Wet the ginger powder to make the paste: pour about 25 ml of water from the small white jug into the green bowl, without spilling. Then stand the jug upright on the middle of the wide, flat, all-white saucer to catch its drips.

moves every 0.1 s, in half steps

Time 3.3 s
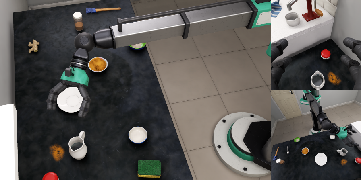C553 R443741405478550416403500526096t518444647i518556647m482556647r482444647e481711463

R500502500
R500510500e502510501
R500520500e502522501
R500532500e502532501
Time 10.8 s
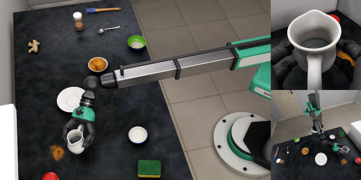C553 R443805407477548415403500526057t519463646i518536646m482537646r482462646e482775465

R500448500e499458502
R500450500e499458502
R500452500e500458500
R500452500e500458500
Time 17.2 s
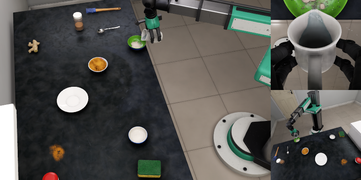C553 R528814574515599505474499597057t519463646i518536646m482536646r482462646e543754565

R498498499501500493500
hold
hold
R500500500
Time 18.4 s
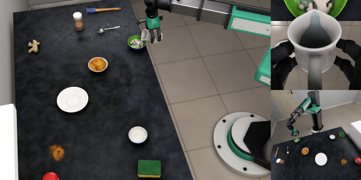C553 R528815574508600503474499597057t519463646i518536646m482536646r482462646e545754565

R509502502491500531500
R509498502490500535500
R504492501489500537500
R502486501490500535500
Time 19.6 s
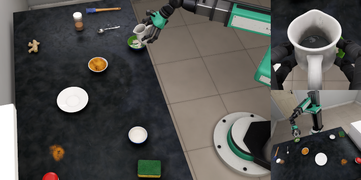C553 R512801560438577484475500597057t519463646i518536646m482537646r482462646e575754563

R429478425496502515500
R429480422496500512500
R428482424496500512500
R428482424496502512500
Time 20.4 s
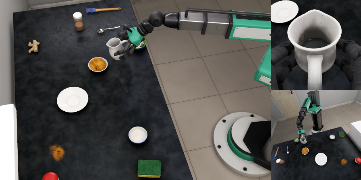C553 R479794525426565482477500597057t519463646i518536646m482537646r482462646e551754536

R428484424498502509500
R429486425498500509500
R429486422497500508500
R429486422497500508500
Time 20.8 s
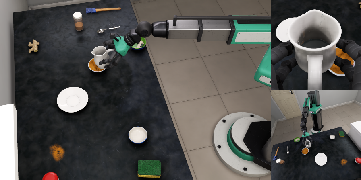C553 R462791508422560482478500597057t519463646i518536646m482537646r482462646e537754521

R428486424498500509500
R428486424498502509500
R429486422497502508500
R429488422498500506500
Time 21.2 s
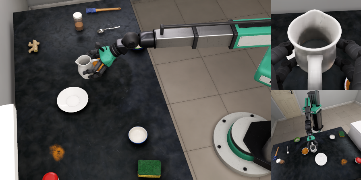C553 R446788490418555482479500598057t519463646i518536646m482537646r482462646e523754506

R433488430499500507500
R439488435499500507500
R450490446
R463494459498500503500
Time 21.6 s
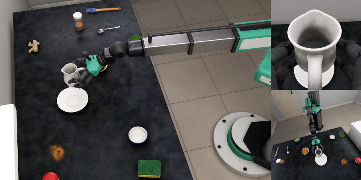C553 R433786477416552482479500598057t519463646i518536646m482537646r482462646e510754493

R477494474
R487496485500500503500
R493498492
hold
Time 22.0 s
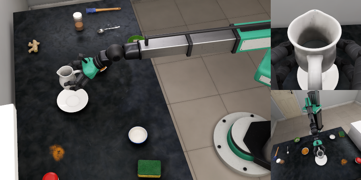C553 R430785474416551482479500598057t519463646i518536646m482537646r482462646e506754489

hold
hold
hold
hold
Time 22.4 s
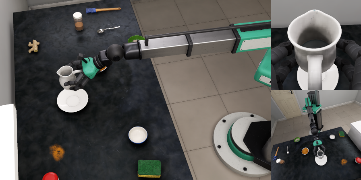C553 R430785474416551482479500598057t519463646i518536646m482537646r482462646e506754489

R502506501e502508501
R502518501e502520501
R500532500e500534500
R500544500e498540499
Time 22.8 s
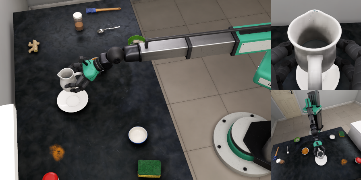C553 R430790474416551482479500598057t519463646i518536646m482537646r482462646e507758489

R501554498e497544498
R501556498e497544498
R500552500e497542500
R502546501e500542500
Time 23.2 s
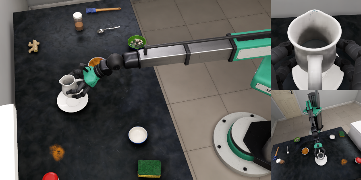C553 R430801474417552482479500598057t519463646i518536646m482537646r482462646e506768489

R502546501e502542501
R502548501e500542500
R500548500e498542499
R500548500e498542499
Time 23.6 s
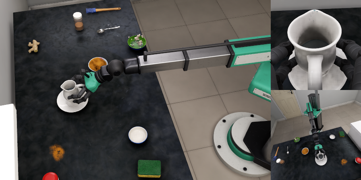C553 R430811474416552482479500598057t519463646i518536646m482537646r482462646e506778489

R500544500e500542500
R502534501e504542501
R502520501e504526501
hold
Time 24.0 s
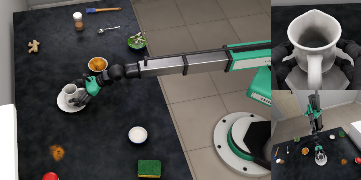C553 R430817474415550482479500598057t519463646i518536646m482536646r482462646e507786489

hold
hold
hold
R500502500t499526493i500463488m500463488r500537489
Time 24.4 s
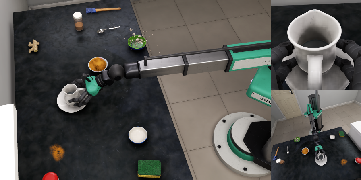C553 R430817474416550482479500598057t519463646i518536646m482537646r482462646e507786489

Rt500510499i500485498m500485498r500515498
Rt500499500i500501500m500501500r500499500
Rt500498500i500502500m500502500r500498500
Rt500497500i500502500m500502500r500498500
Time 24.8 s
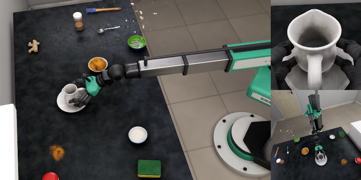C553 R430817474416551482479500598062t519460646i518539646m482539646r482459646e507786489

Rt500497500i500503500m500503500r500497500
Rt500489500i500512500m500511500r500489500
Rt499485500i500517500m500516500r500485500
hold
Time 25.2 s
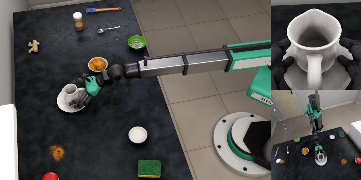C553 R430817474416551482479500598089t519447647i518552647m482552647r482447647e507786489

Ri500507500r500494500
hold
hold
hold
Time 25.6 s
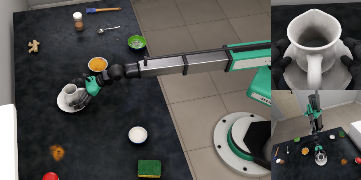C553 R430817474416551482479500598096t518444646i518556647m482556646r482444647e507786489

hold
hold
hold
hold
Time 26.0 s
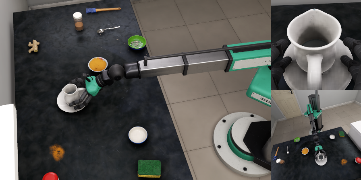C553 R430817474416551482479500598096t518444646i518556647m482556646r482444647e507786489

hold
hold
hold
R501496498
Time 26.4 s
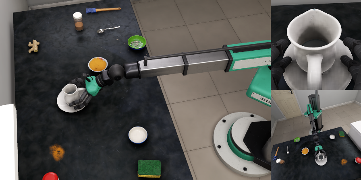C553 R430817474416551482479500598096t518444646i518556647m482556646r482444647e507786489

R501488498e501488498
R500474500e500474500
R499460502e500462500
R500448500e502456501
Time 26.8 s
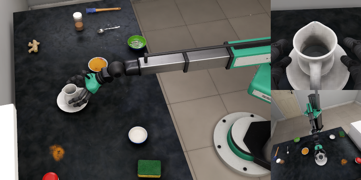C553 R430810474415550482479500598096t518444646i518556647m482556646r482444647e507781489

R500444500e504456501
R500448500e503458500
R500450500e500458500
R500450500e500458500
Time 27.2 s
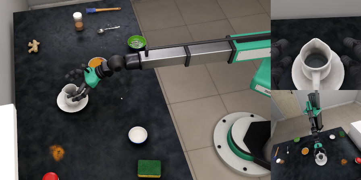C553 R430800474415549482479500598096t518444646i518556647m482556646r482444647e507771489

R500452500e500458500
R500452500e500458500
R500452500e500458500
R500456500e498458499
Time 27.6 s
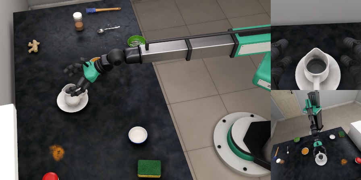C553 R430790474415549482479500598096t518444646i518556647m482556646r482444647e507761489

R500464500e496458499
R500478500e496474499
R500494500
hold
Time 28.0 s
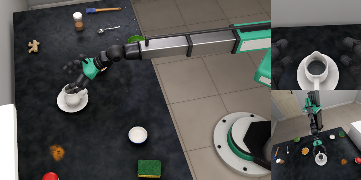C553 R430786474416551482479500598096t518444646i518556647m482556646r482444647e507755489

hold
hold
hold
hold
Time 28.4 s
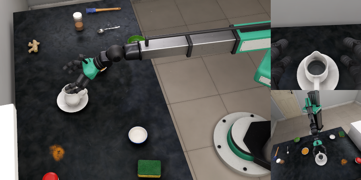C553 R430786474416550482479500598096t518444646i518556647m482556646r482444647e507755489

hold
hold
hold
hold
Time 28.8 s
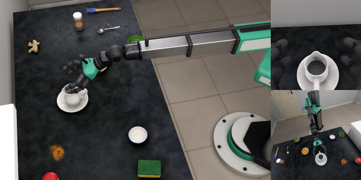C553 R430786474416550482479500598096t518444646i518556647m482556646r482444647e507755489

hold
hold
hold
hold
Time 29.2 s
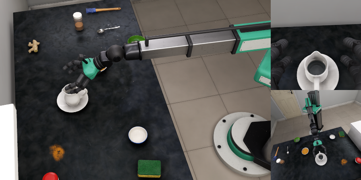C553 R430786474416550482479500598096t518444646i518556647m482556646r482444647e507755489

hold
hold
hold
hold
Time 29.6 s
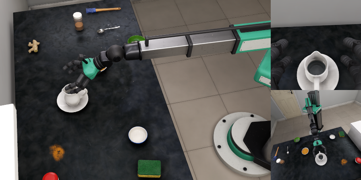C553 R430786474416550482479500598096t518444646i518556647m482556646r482444647e507755489

hold
hold
hold
hold
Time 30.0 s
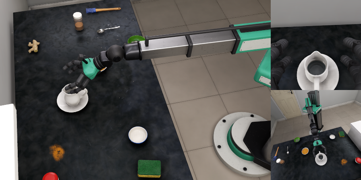C553 R430786474416550482479500598096t518444646i518556647m482556646r482444647e507755489

hold
hold
hold
hold
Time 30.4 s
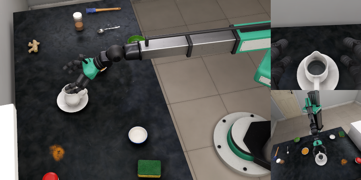C553 R430786474416550482479500598096t518444646i518556647m482556646r482444647e507755489

hold
hold
hold
hold
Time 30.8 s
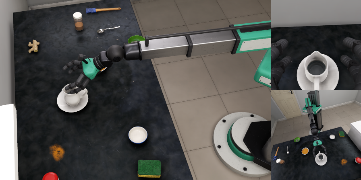C553 R430786474416550482479500598096t518444646i518556647m482556646r482444647e507755489

hold
hold
hold
hold
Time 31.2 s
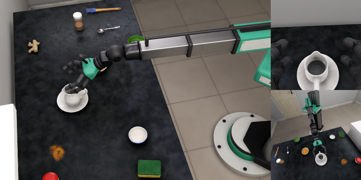C553 R430786474416550482479500598096t518444646i518556647m482556646r482444647e507755489

hold
hold
hold
hold
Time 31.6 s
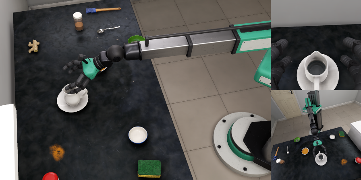C553 R430786474416550482479500598096t518444646i518556647m482556646r482444647e507755489

hold
hold
hold
hold
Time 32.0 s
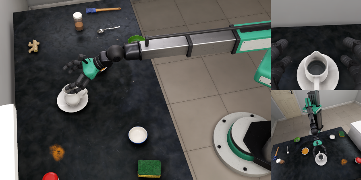C553 R430786474416550482479500598096t518444646i518556647m482556646r482444647e507755489

hold
hold
hold
hold
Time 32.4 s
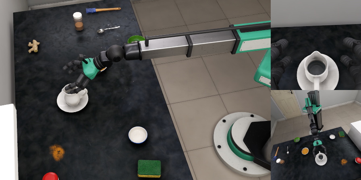C553 R430786474416550482479500598096t518444646i518556647m482556646r482444647e507755489

hold
hold
hold
hold
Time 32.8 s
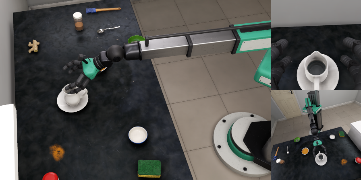C553 R430786474416550482479500598096t518444646i518556647m482556646r482444647e507755489

hold
hold
hold
hold
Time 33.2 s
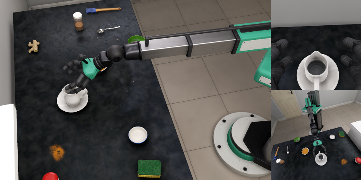C553 R430786474416550482479500598096t518444646i518556647m482556646r482444647e507755489

hold
hold
hold
hold
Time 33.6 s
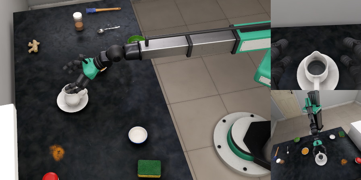C553 R430786474416550482479500598096t518444646i518556647m482556646r482444647e507755489

hold
hold
hold
hold
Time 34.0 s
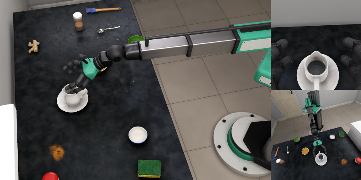C553 R430786474416550482479500598096t518444646i518556647m482556646r482444647e507755489

done
